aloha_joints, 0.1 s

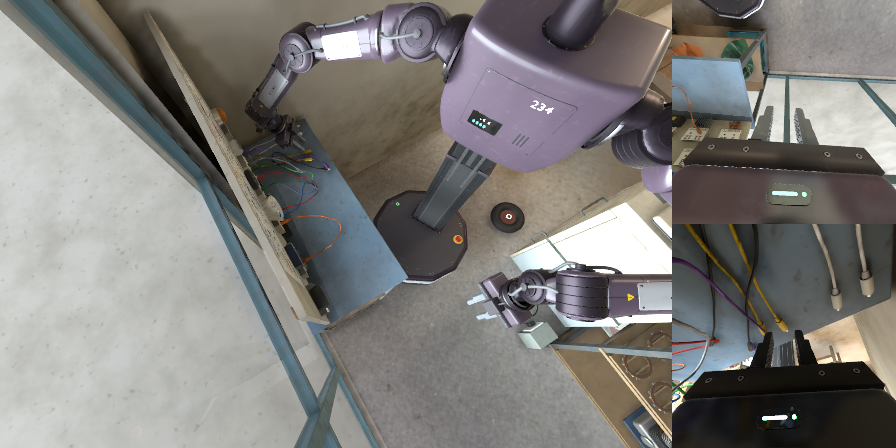R joints 37 68 -109 44 -44 49 -47, 163 -577 52, -25 42 -87, -86 -50 0, 30. L joints 62 66 -76 127 -71 -24 115, 407 196 284, 26 -14 -96, 48 88 0, 30. Torso joints 935. Base. Camera 632 -44 1125, -24 -21 -95, -56 83 -4
[1.084, 1.152, -1.332, 2.209, -1.234, -0.418, 2.000, 0.27, 0.648, 1.188, -1.909, 0.770, -0.772, 0.854, -0.817, 0.27, 0.935, 0.000, 0.000, 0.000]

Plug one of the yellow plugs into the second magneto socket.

[1.084, 1.152, -1.332, 2.210, -1.234, -0.418, 2.001, 0.27, 0.627, 1.169, -1.903, 0.748, -0.751, 0.854, -0.802, 0.27, 0.935, 0.000, 0.000, 0.000]
